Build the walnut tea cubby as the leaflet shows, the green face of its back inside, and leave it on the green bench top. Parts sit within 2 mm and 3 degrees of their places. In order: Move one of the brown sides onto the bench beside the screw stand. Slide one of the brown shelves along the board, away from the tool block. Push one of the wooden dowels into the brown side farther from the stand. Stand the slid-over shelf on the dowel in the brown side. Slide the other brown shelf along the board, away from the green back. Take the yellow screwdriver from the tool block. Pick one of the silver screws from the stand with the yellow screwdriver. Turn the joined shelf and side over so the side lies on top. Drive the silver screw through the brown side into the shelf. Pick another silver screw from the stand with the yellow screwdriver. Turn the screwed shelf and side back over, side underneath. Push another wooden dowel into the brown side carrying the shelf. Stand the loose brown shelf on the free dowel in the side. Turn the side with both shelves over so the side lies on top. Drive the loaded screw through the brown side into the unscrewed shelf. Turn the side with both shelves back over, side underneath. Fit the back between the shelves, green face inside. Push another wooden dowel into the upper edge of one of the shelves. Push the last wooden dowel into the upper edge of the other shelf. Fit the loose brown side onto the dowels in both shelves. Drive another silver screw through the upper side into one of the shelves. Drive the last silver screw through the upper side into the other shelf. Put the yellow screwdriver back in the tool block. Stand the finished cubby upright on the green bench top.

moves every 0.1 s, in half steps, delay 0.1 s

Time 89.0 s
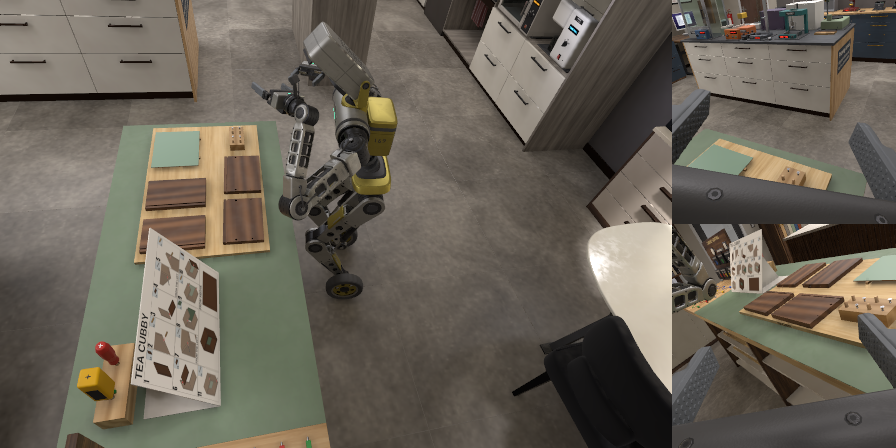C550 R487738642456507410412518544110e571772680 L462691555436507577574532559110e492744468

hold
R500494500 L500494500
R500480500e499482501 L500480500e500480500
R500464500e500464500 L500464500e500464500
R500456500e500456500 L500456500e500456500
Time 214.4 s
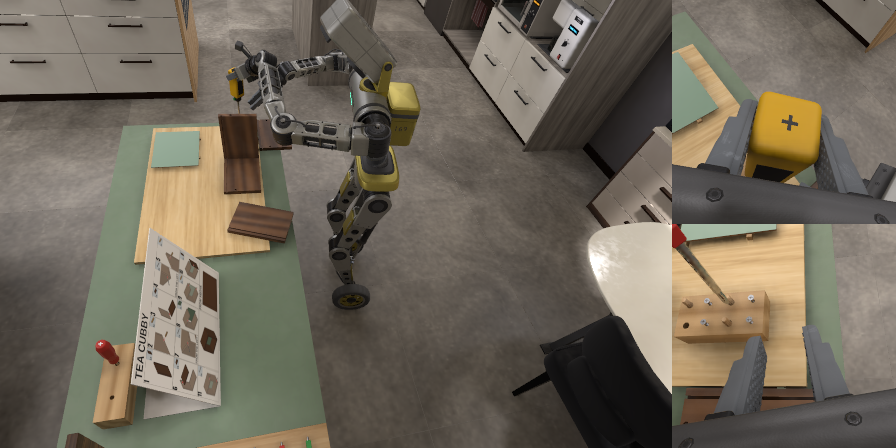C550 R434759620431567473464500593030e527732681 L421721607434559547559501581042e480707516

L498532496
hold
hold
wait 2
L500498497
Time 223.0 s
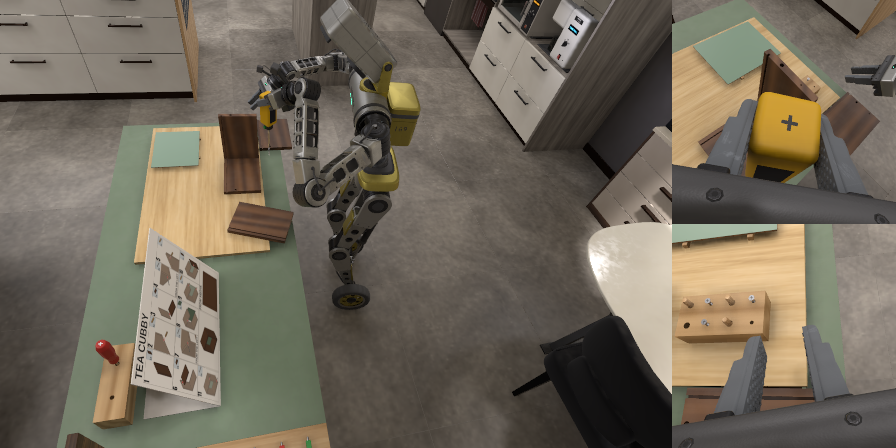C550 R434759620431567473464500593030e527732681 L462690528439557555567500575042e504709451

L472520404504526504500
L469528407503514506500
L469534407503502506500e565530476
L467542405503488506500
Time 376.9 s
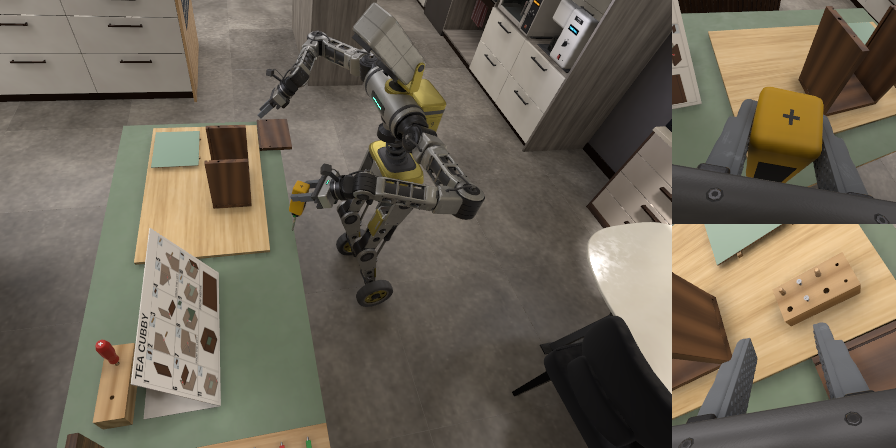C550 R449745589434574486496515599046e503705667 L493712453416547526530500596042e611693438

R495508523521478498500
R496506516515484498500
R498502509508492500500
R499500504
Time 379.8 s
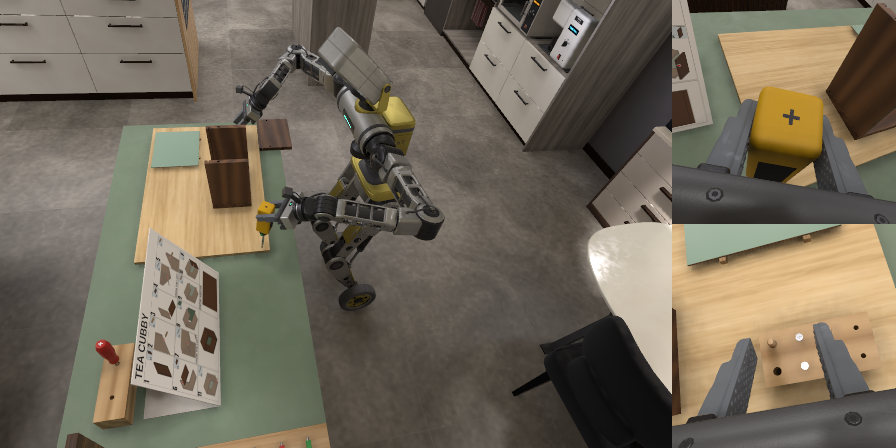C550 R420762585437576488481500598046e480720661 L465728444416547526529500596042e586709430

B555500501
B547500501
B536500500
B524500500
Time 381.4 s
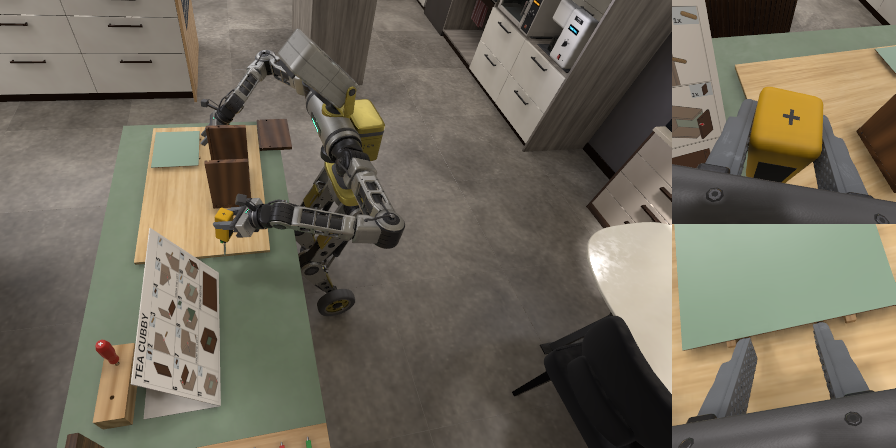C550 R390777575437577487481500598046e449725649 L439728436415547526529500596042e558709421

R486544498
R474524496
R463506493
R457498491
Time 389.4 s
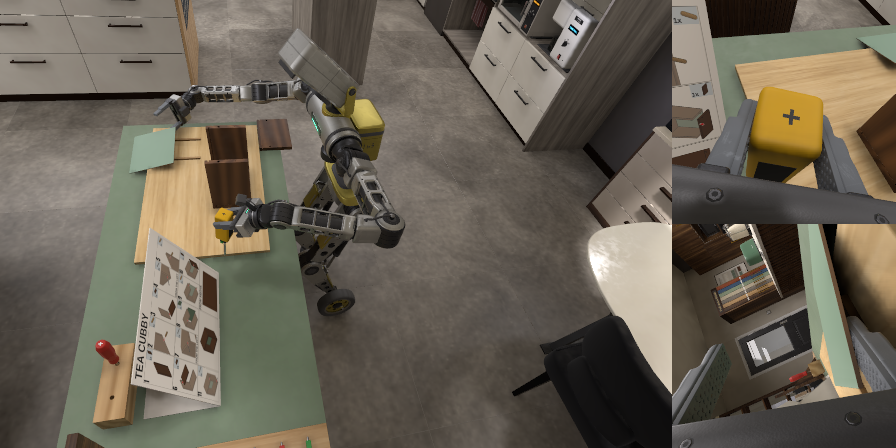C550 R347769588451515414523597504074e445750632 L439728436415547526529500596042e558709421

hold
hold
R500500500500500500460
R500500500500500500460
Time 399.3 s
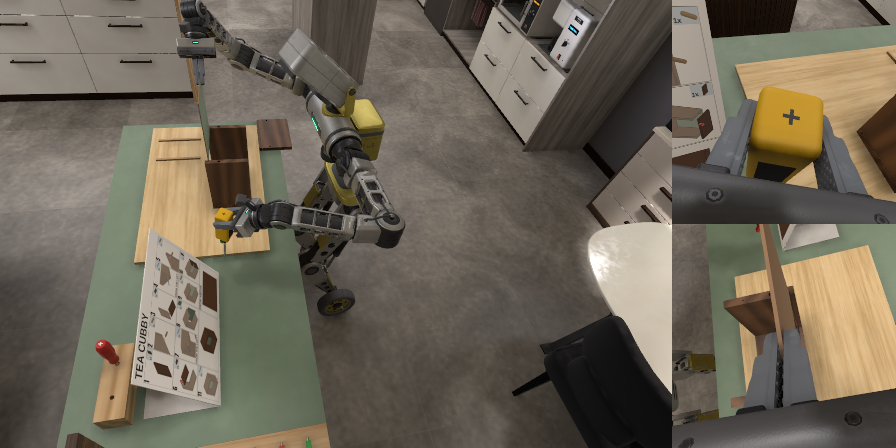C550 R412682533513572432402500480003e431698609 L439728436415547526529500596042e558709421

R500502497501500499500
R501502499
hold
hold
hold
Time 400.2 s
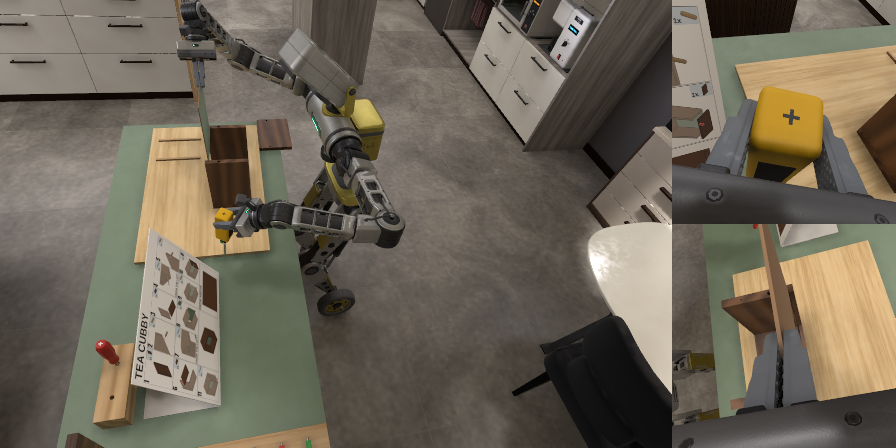C550 R412685532513574434402500481003e431698608 L439728436415547526529500596042e558709421

R500528500
R500526500
R500516500
hold
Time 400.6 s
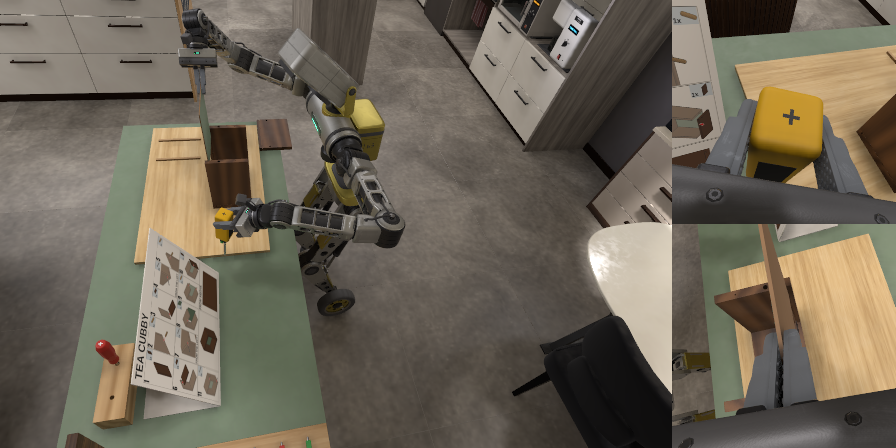C550 R412691531512574434402500482003e430702610 L439728436415547526529500596042e558709421

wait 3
R500510500
R501524501
R501538501
R500548500
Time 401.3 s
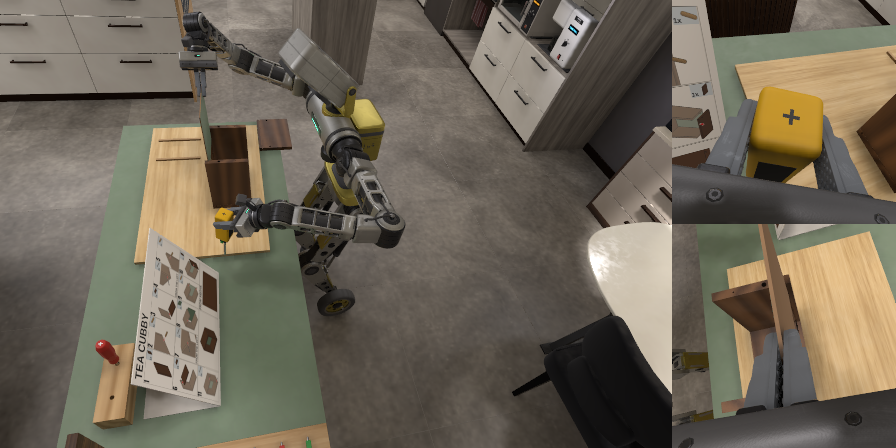C550 R412693532512574434402500482002e430704612 L439728436415547526529500596042e558709421

R500556500
R500560500
R500562500
R500564500
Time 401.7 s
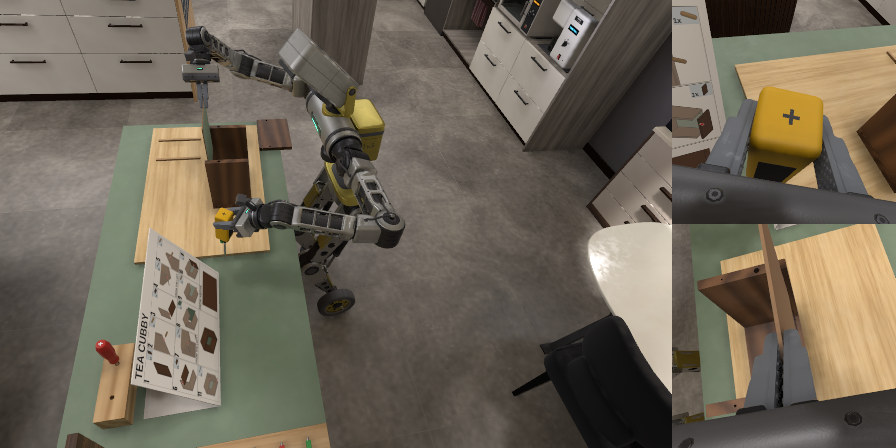C550 R412705532512574434402500482003e430712616 L439728436415547526529500596042e558709421

R500564500
R500562500
R500562500
R500560500
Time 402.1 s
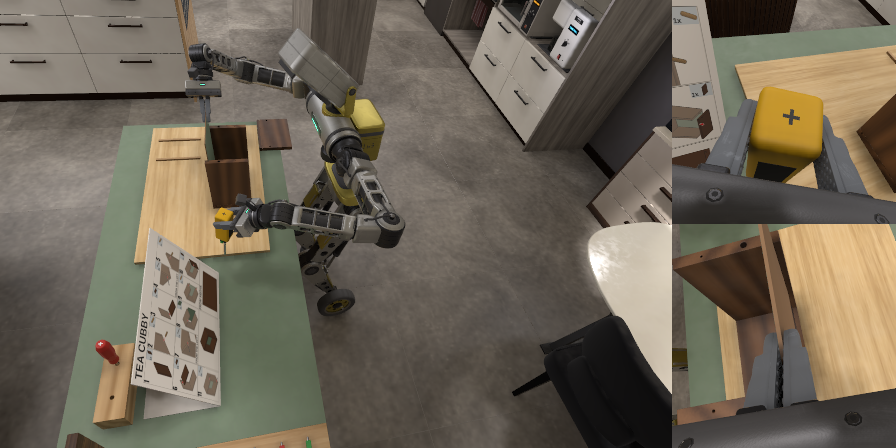C550 R412719532512574434402500482003e431720620 L439728436415547526529500596042e558709421

R500550500
R500538500
R500526500
R500518500
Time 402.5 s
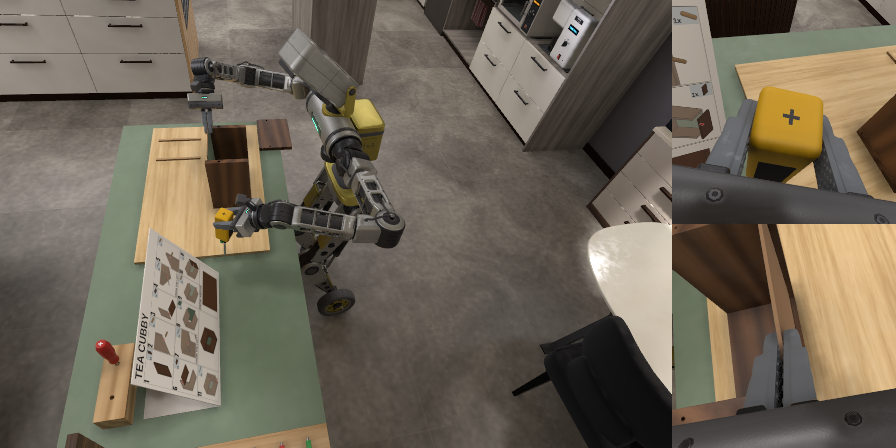C550 R412730532512574434402500482003e433726623 L439728436415547526529500596042e558709421

R500516500
R500516500
hold
hold
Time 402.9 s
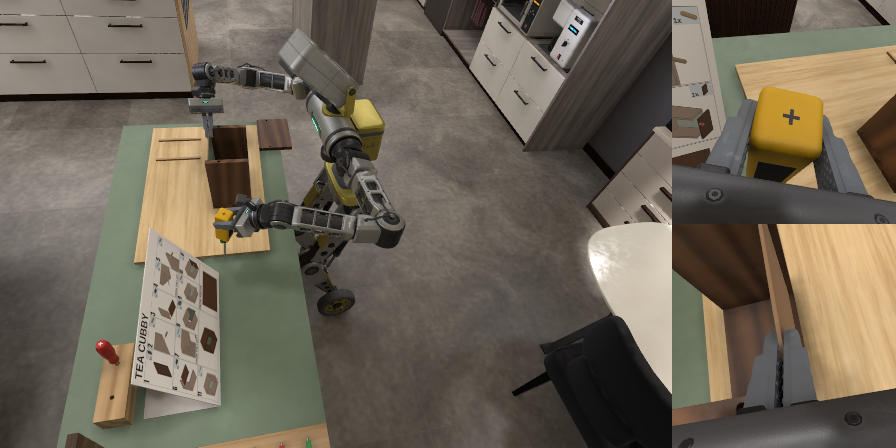C550 R412734532512574434402500482003e434728624 L439728436415547526529500596042e558709421

hold
R500502500500500500520
R501500501
hold
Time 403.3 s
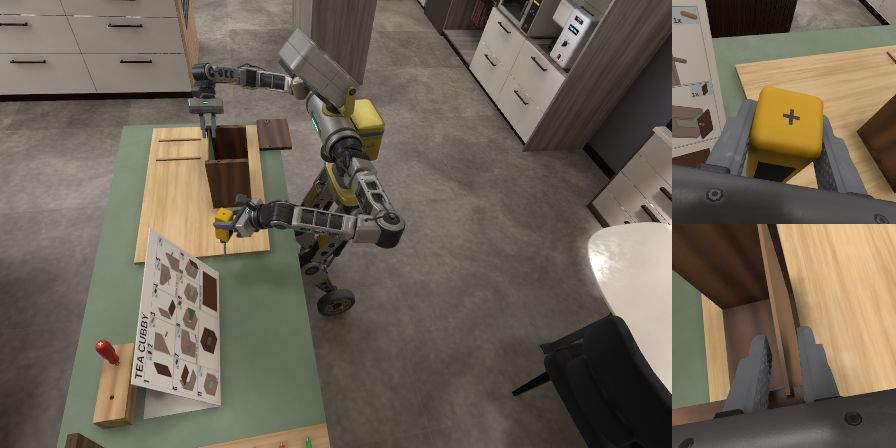C550 R412734532512574434402500482023e434729624 L439728436415547526529500596042e558709421

R501496501
R498488509
R495478520
R494466533
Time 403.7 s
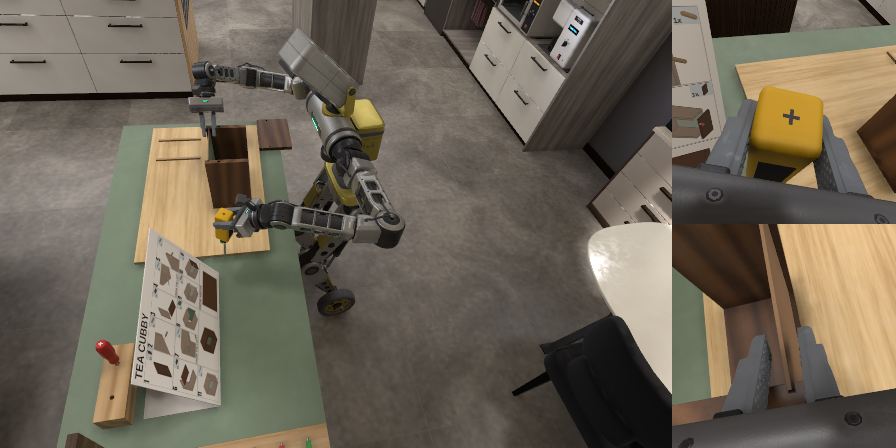C550 R412732533512574434402500482023e434728625 L439728436415547526529500596042e558709421

R495458538500502500500
R495460538500512500500
R496466537500522500500
R499474531500528500500
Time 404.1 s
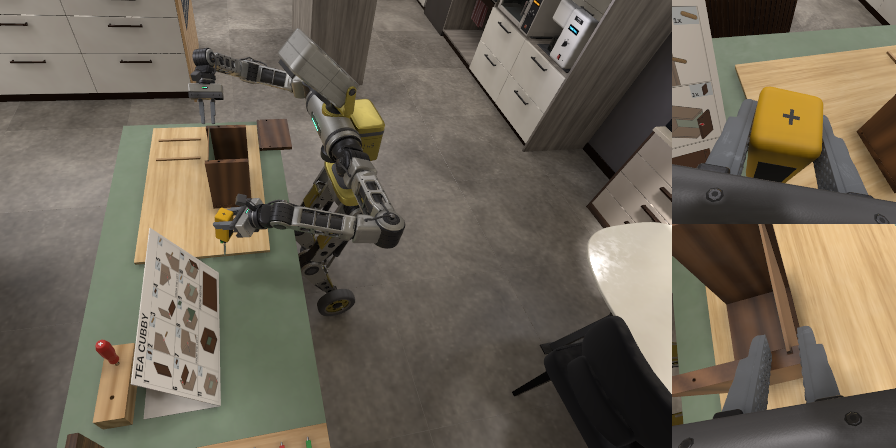C550 R411724541508574433401500488023e435724629 L439728436415547526529500596042e558709421

R500482527500532500500
R498486526500534500500
R501486525500534500500
R501486525500534500500
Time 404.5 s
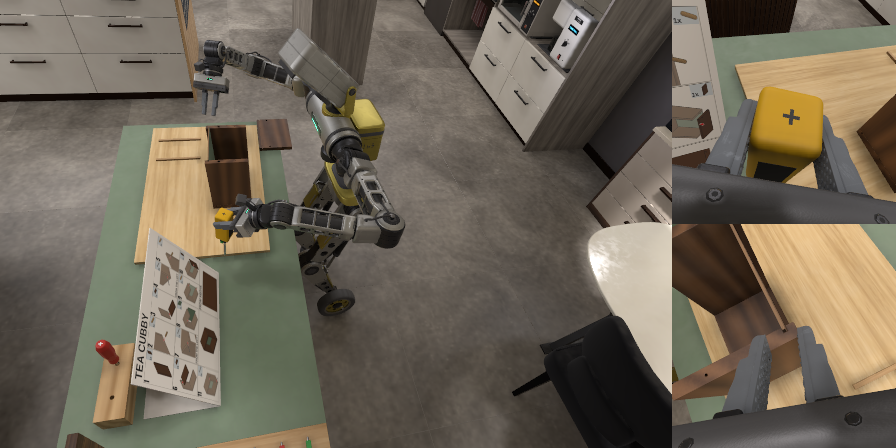C550 R410720547492574433401500512023e439722636 L439728436415547526529500596042e558709421

R500486527500534500500
R500488527500534500500
R501488525500534500500
R501486525500534500500
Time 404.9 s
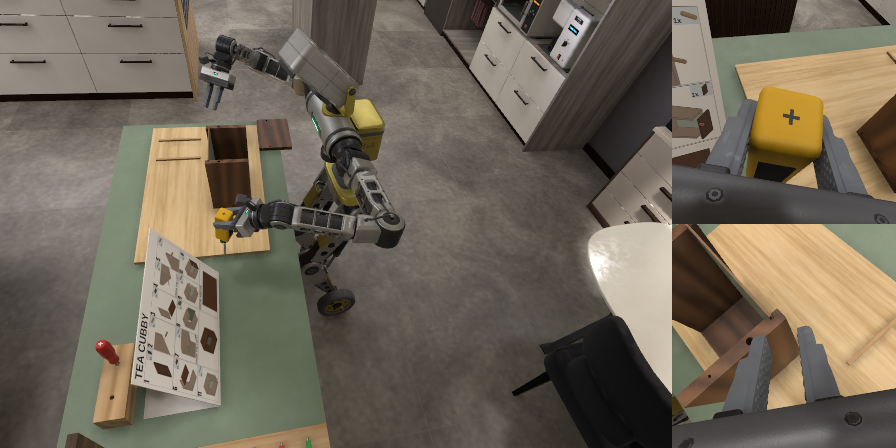C550 R410717553475574437407500538023e442719642 L439728436415547526529500596042e558709421

R500486527501534499500
R500488524501528499500
R501494517500520500500
R500496508501512501500
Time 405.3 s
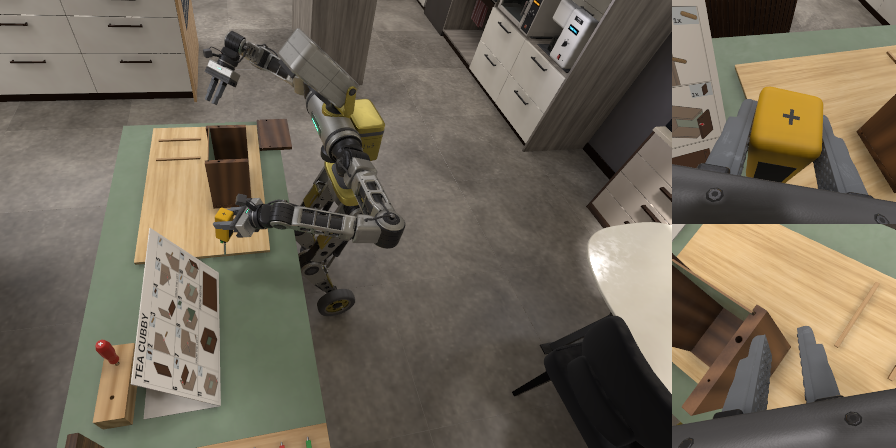C550 R411715558462574445418500557023e444717645 L439728436415547526529500596042e558709421

hold
hold
hold
B499500499
B492500490
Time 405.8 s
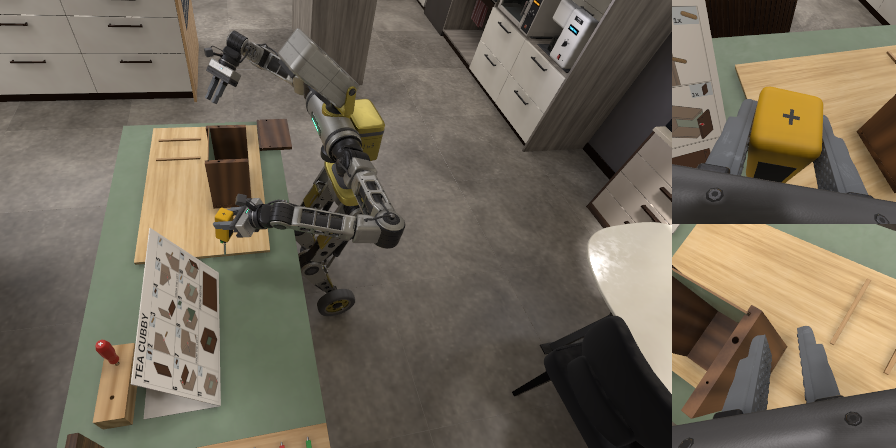C550 R411714558459574447420500560023e445716645 L439728436415547526529500596042e558709421

B481500473
R504498504 B469501456
R505498507 L503494506 B461502444
B458503440
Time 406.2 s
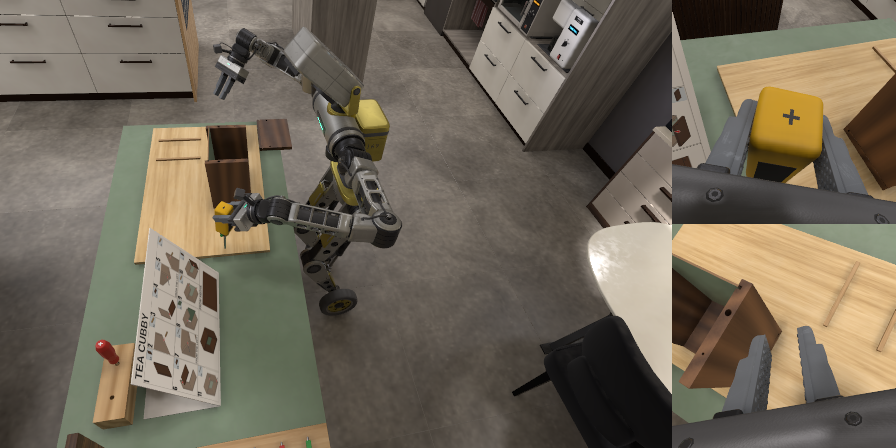C550 R421715572455574451426500568023e468716658 L438728447418547534538500592042e554709422

B461502443
B468501454
B480501470
R497502497 B492501488
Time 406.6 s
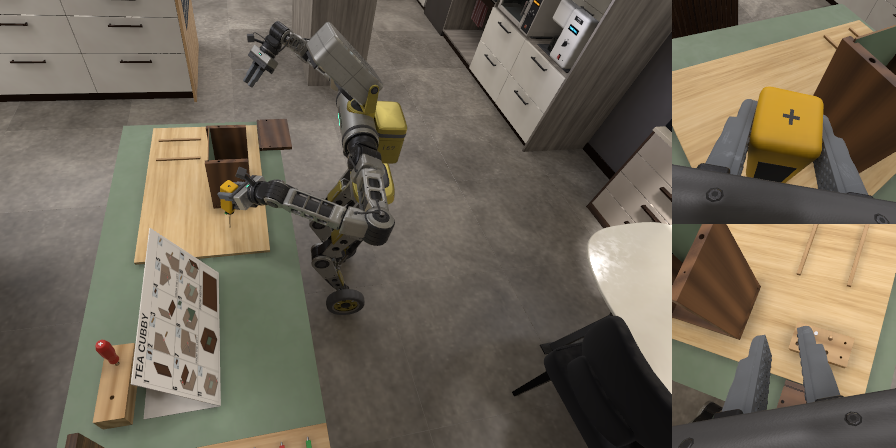C550 R440714592448574458437500578023e494716668 L439728466424547545551500586042e550709423

L497502494
R497502497
hold
hold
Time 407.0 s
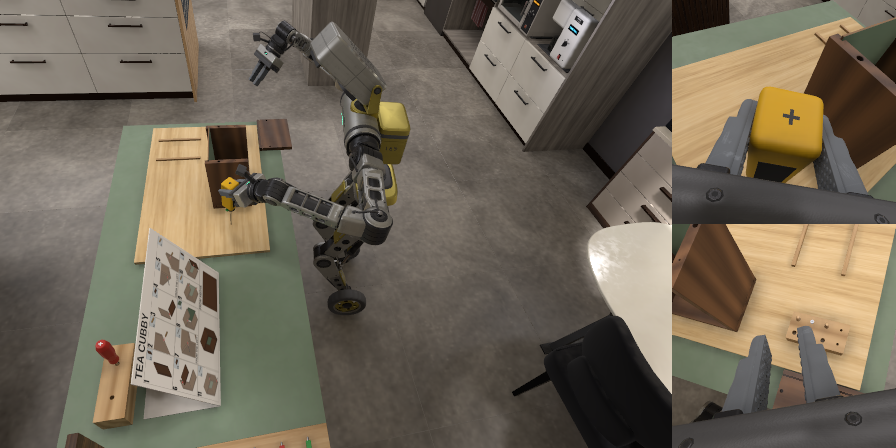C550 R443715594447574459439500579023e498716669 L439728468425547547553500585042e549709423

hold
R499504499
R491522495500504500500
R481544488499508501500
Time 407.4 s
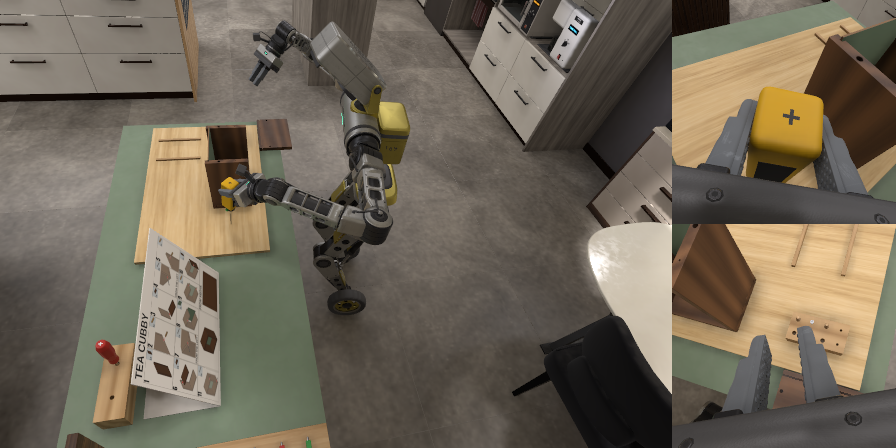C550 R442715594447574459439500579023e498717669 L439728468425547547553500585042e549709423

R471568482499512501500
R465584476497514503500
R463592475497516503500
R463594475499516504500
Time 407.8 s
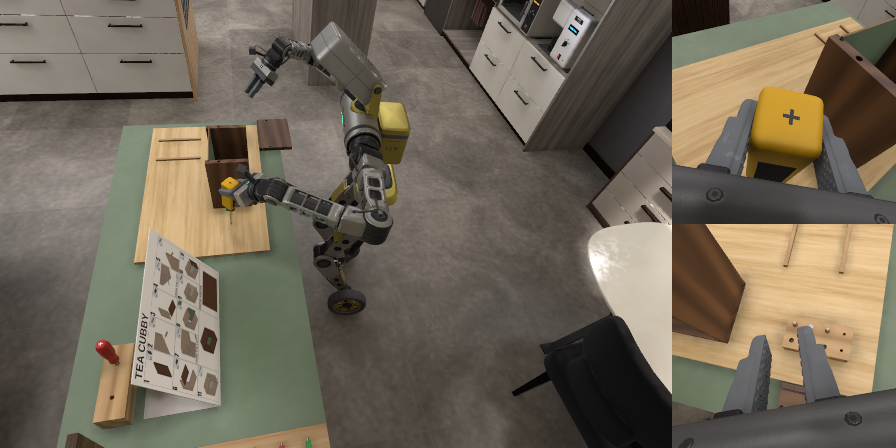C550 R436731589442573464446500584023e496724667 L439728468425547547553500585042e549709423

R463594475499516504500
R463592475497516503500
R462592476499514501500
R465592479499512501500
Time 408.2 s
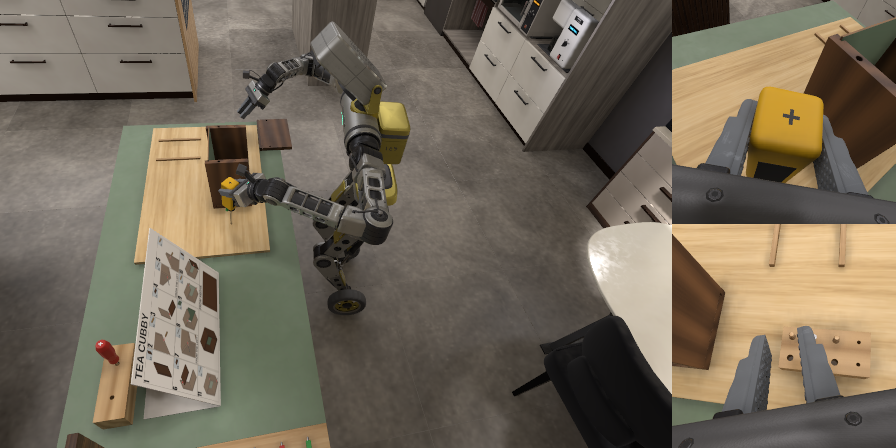C550 R429749584437572469456500590023e494731663 L439728468425547547553500585042e549709423

R472578486
R481558491e498520490
R491530498
R497508500
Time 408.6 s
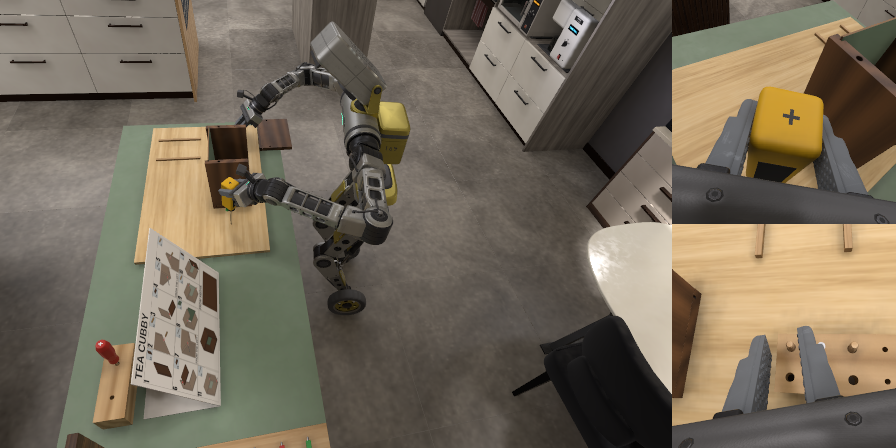C550 R422766581435571472461500592023e492739659 L439728468425547547553500585042e549709423

hold
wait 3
R500498500
R499498499
hold
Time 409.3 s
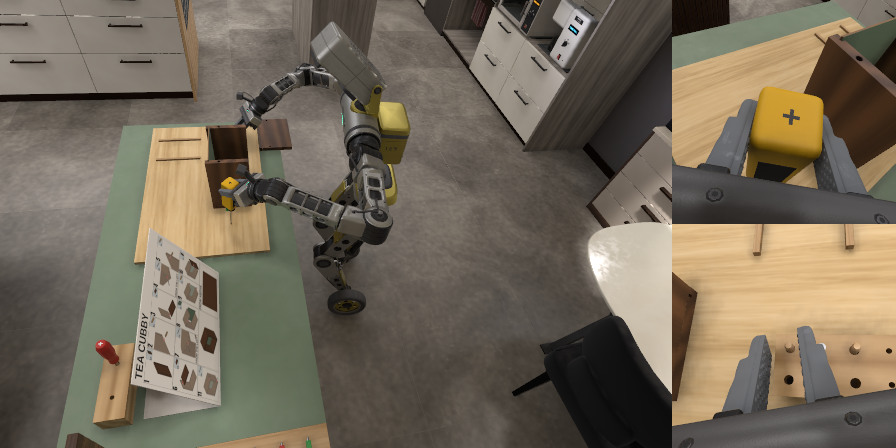C550 R422767581435571472461500592023e492739659 L439728468425547547553500585042e549709423

hold
hold
R490520496
R483536492501500501500
R487536494
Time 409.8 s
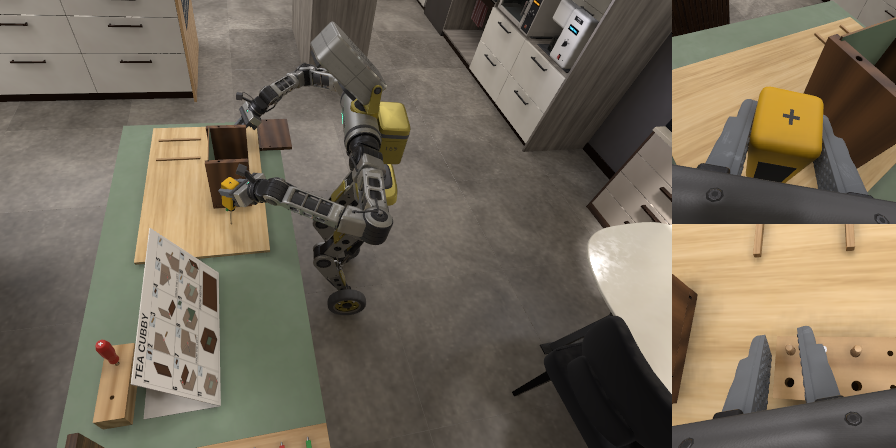C550 R421768580435571472461500592023e491740658 L439728468425547547553500585042e549709423

R494522497
R500518500
R501518501
hold
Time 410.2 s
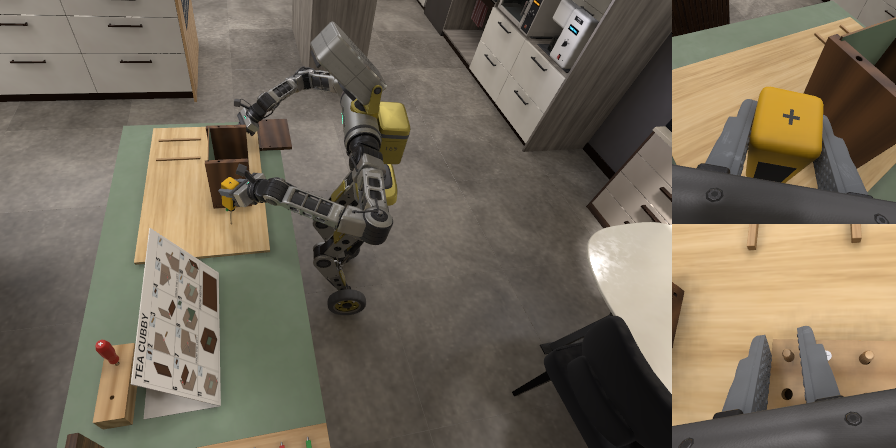C550 R419774579435571473461499592023e491743656 L439728468425547547553500585042e549709423

R500502500
R500500500
R500500500500500500478
hold
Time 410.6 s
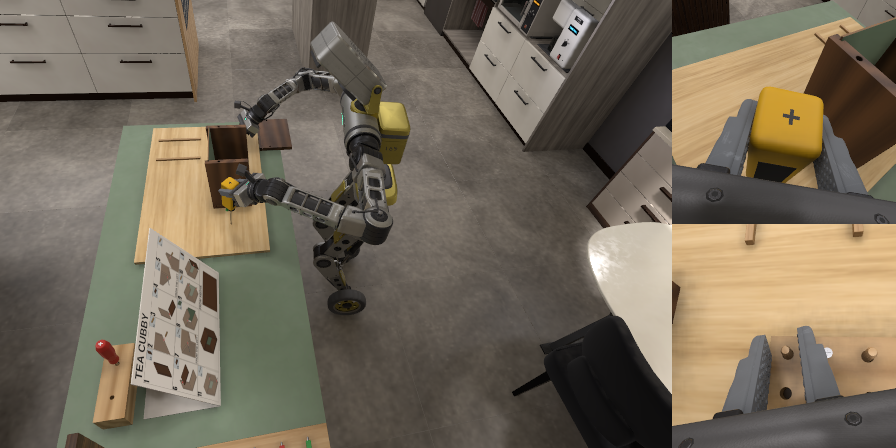C550 R419776579435571472461499592023e492743656 L439728468425547547553500585042e549709423

hold
hold
hold
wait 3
R500470500
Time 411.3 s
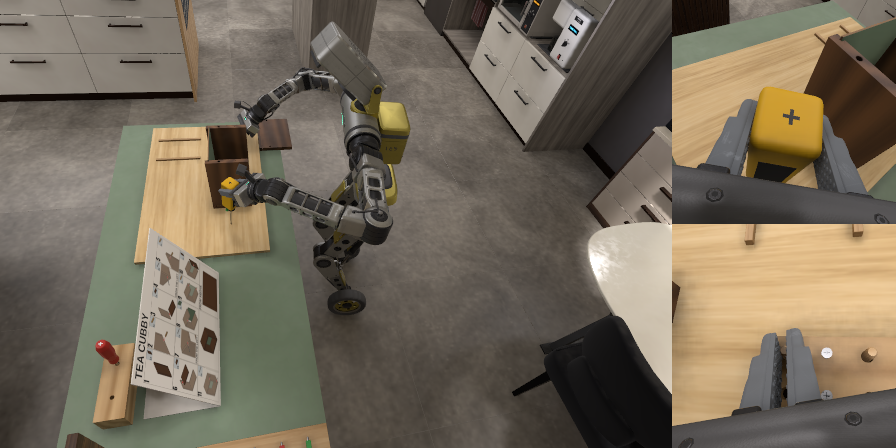C550 R419776579435571472461499592006e492743656 L439728468425547547553500585042e549709423

R501442501
R510436504
R519442506
R526430510
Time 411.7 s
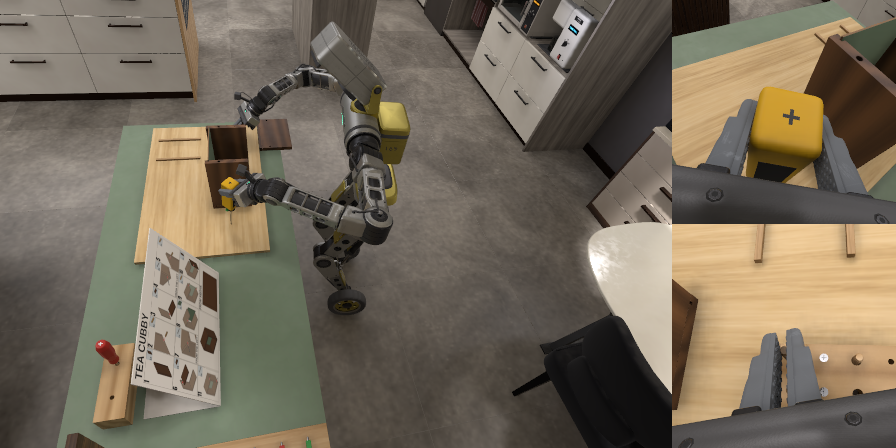C550 R421765580435571472460499592006e490740657 L439728468425547547553500585042e549709423

R530412514e499456516
R535404515e501452517
R536402514e499454513
R536404514
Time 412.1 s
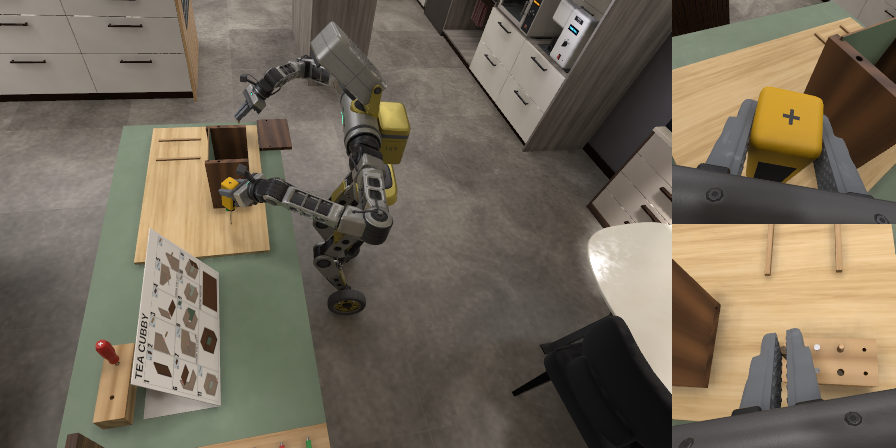C550 R427746583435571472461499592006e491731661 L439728468425547547553500585042e549709423

R535404515
R535404515
R534406507
R527416482500498500500
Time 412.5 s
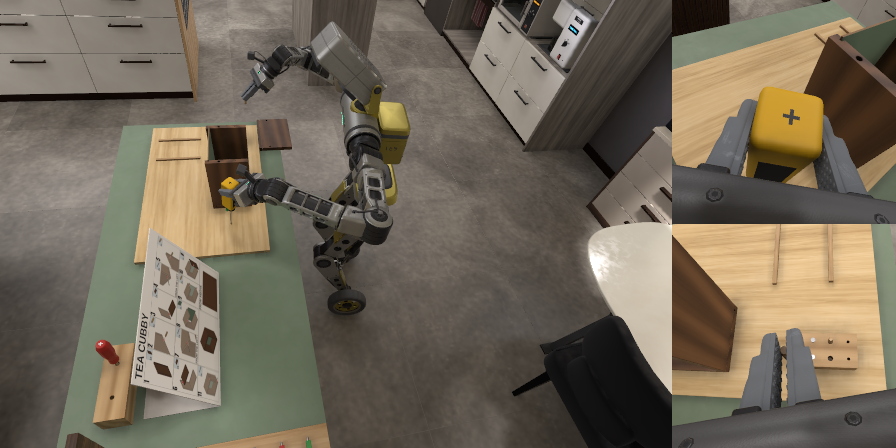C550 R435725586435571472461499592006e490722662 L439728468425547547553500585042e549709423

R518430451500496500500
R502458423500494500500
R493486404500494500500
R487498396500494500500
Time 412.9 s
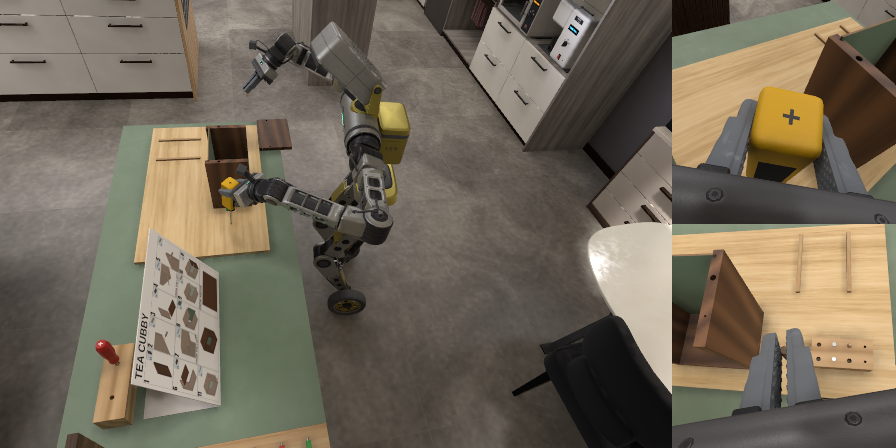C550 R438712574436571470457499590006e482713652 L439728468425547547553500585042e549709423

R487498396499492501500
R487498396499492501500
R487500396499492501500
R487498396499492501500
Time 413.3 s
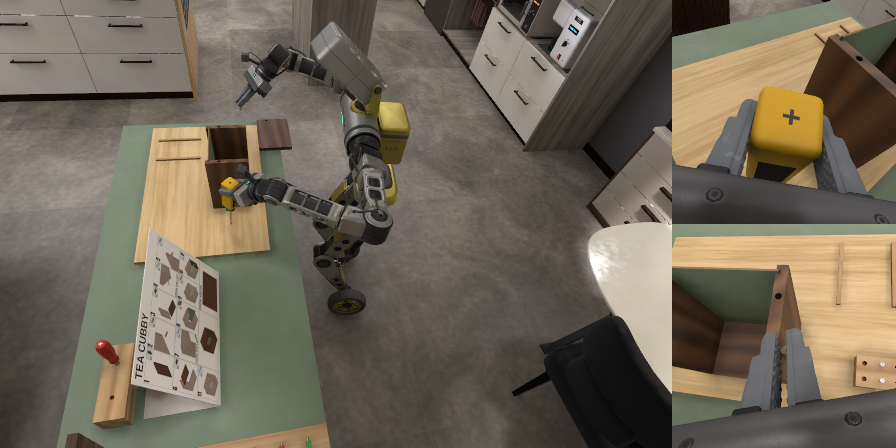C550 R435712551438571467453499588006e472710634 L439728468425547547553500585042e549709423

R488498397500492500500
R488498397500492500500
R487498396499492501500
R487498396499492501500
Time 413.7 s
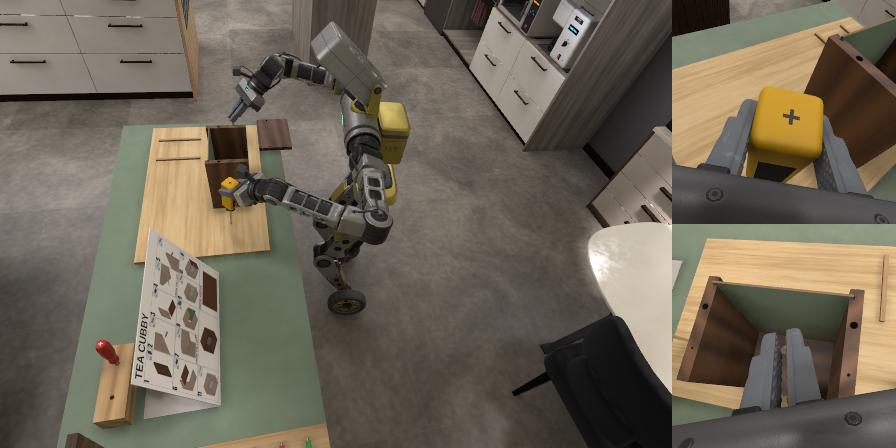C550 R432712528440571464448499585006e468706615 L439728468425547547553500585042e549709423

R488498397499490501500
R487498399497492500500
R486504403497492500500
R485520430
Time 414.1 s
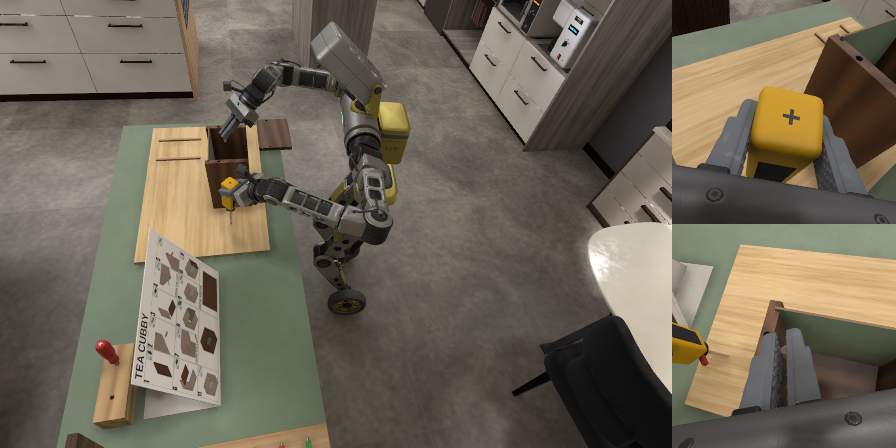C550 R430712506442571460443500582006e469703595 L439728468425547547553500585042e549709423

R487534464
R488526489
hold
hold
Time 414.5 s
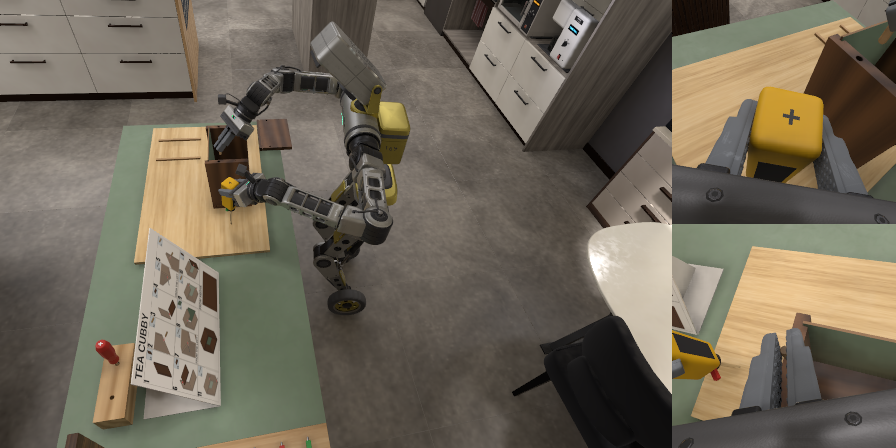C550 R427717498443571458441500581006e471705587 L439728468425547547553500585042e549709423

R501500501
R500502500
R493516496
R487530491
R490530493
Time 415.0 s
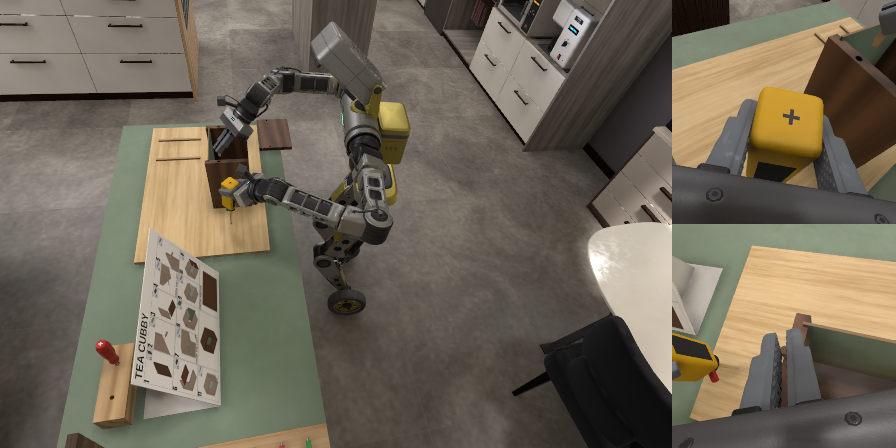C550 R426720498443571458441500581006e471706587 L439728468425547547553500585042e549709423

R497518497
R501508501
hold
hold
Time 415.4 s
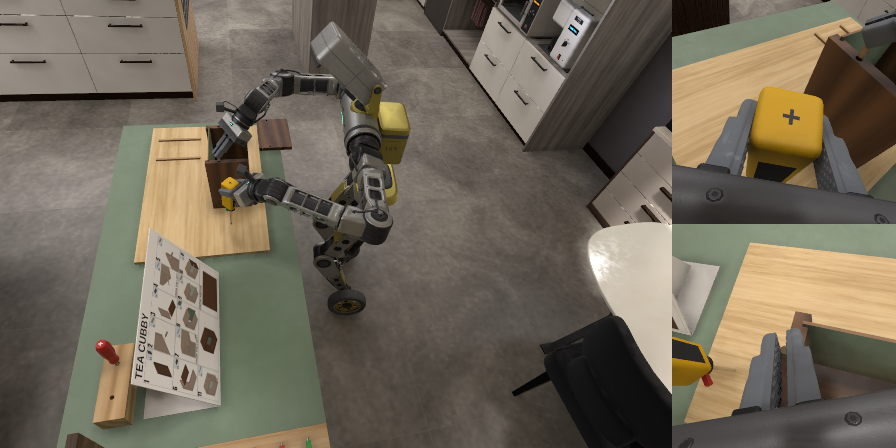C550 R426723497443571458441500581006e471708587 L439728468425547547553500585042e549709423

hold
R499500501
R499502501
R500504500
R500506500
R500506500
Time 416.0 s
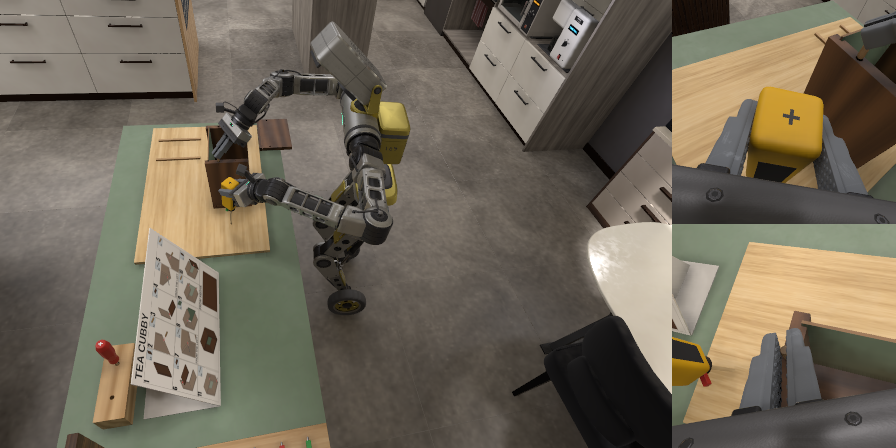C550 R425724497443571458441500581006e471708587 L439728468425547547553500585042e549709423

R501506501
hold
hold
hold
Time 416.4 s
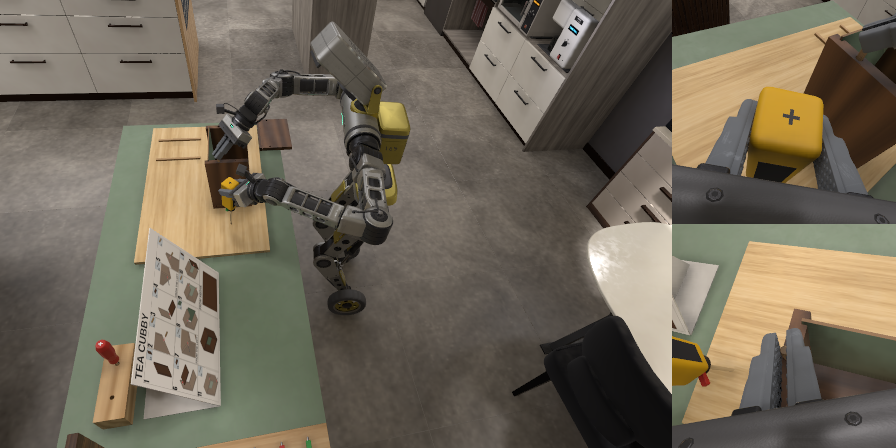C550 R425725497443570458441500581006e470709587 L439728468425547547553500585042e549709423

R500506500
R500512500
R500516500
R499516499
hold
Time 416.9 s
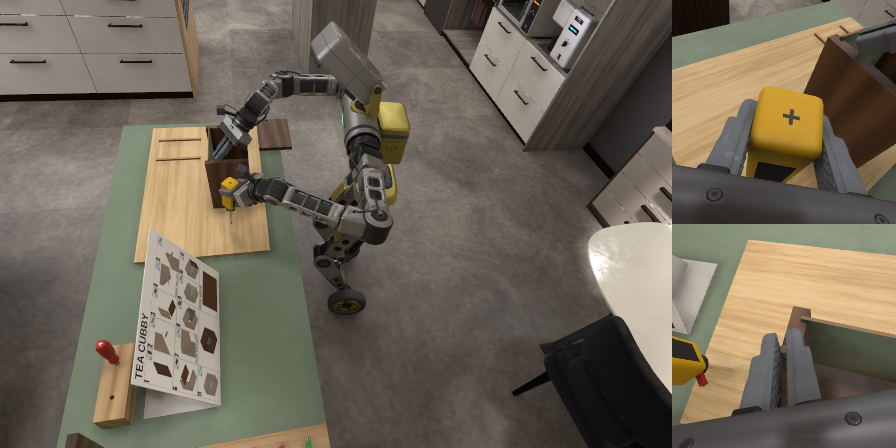C550 R425726497442570458441500581006e470710587 L439728468425547547553500585042e549709423

R499510499
hold
hold
R499502499
R500496500
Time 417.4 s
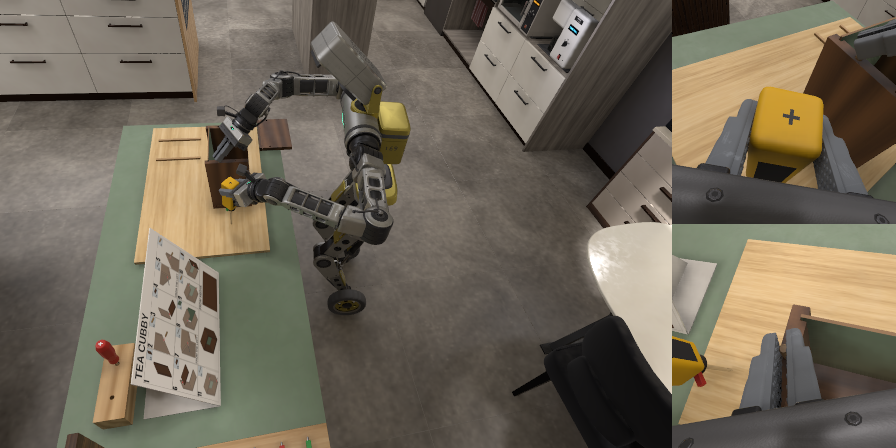C550 R425727497442570458441500581006e470710587 L439728468425547547553500585042e549709423

R500494500
R500494500500498500514
hold
R501496501500500500500
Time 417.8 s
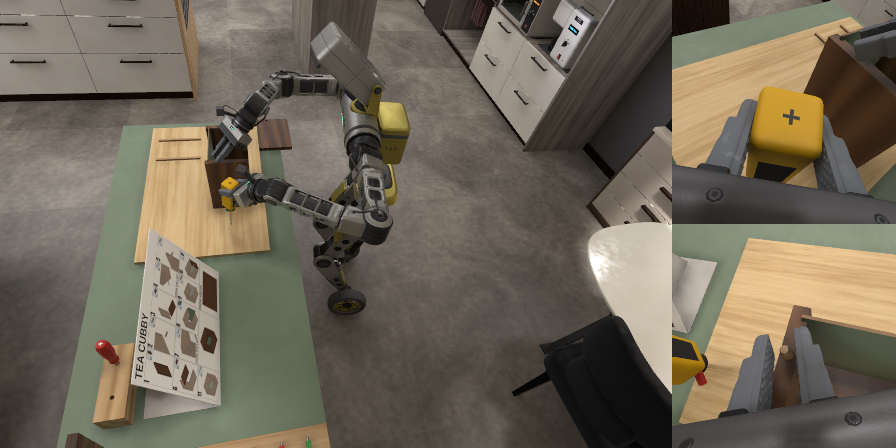C550 R425726497443571458441500581020e470710587 L439728468425547547553500585042e549709423

hold
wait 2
R500498500
R500482500
R500468500
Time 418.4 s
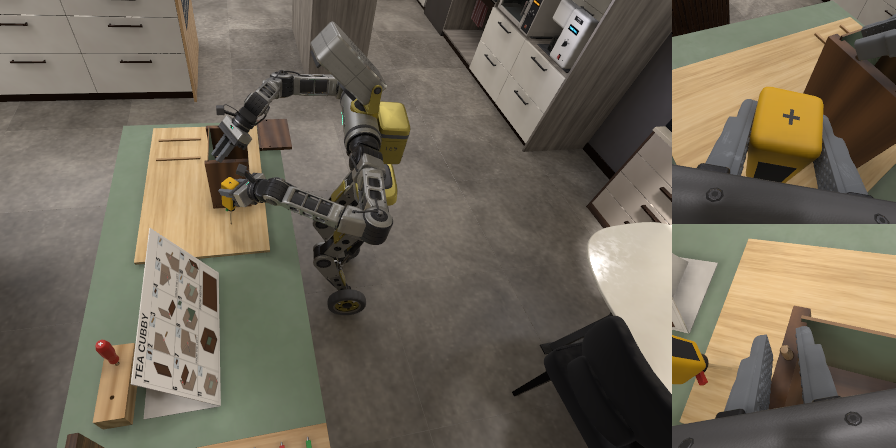C550 R425726497443571458441500581020e470710587 L439728468425547547553500585042e549709423

R501476501
R501490501
hold
R500500500
